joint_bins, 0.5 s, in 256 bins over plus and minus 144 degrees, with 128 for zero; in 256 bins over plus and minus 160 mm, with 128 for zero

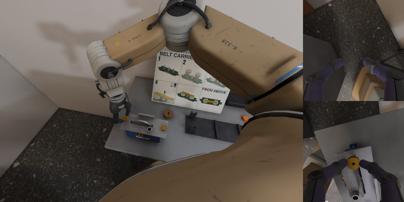R joints 101 -3 -113 84 -67 13 -125, 378 -52 962, 0 0 -100, 55 -83 0, 21, tips 0 -19 146, 0 19 146. L joints 119 70 -119 131 -80 -15 -97, 350 432 1021, 32 14 -94, 41 -91 0, 36, tips 0 27 146, 0 -26 146. Torso joints 578. Base. Head -29 53. Camera 83 -32 1439, 53 -29 -80, -48 -88 0

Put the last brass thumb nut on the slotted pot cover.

128 127 127 125 128 130 126 13 128 128 128 128 128 128 128 128 128 128 128 128 128 74 128 128 128 128 128 128 128 128 128 128 128 128
